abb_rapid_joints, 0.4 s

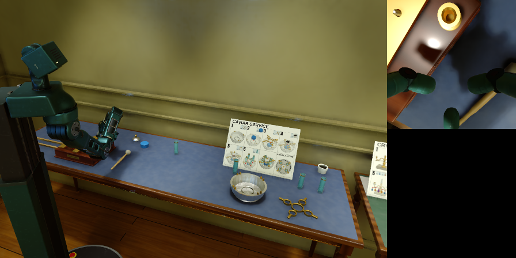R joints -69 37 88 47 -112 114, 180 482 98, -3 8 -100, 92 -39 -6, 40, tips 0 -28 137, 25 14 136, -25 14 136. Torso joints 594. Base. Camera 408 -1104 956, 18 88 -44, 98 -19 3
MoveAbsJ [-68.6,37.5,88.4,47.3,-111.8,114.4], vmax, fine, tool0;
g_MoveTo 40.2;
Set_thumb [0.0,-28.4,136.5];
Set_index [24.6,14.2,136.5];
Set_middle [-24.5,14.2,136.4];
Set_torso [593.8];
Set_base [0.0,0.0,0.0];

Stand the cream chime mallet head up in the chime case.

MoveAbsJ [-59.6,33.5,88.4,52.1,-112.0,112.1], vmax, fine, tool0;
g_MoveTo 40.4;
Set_thumb [0.0,-28.3,136.5];
Set_index [24.7,14.6,136.9];
Set_middle [-24.9,14.7,136.2];
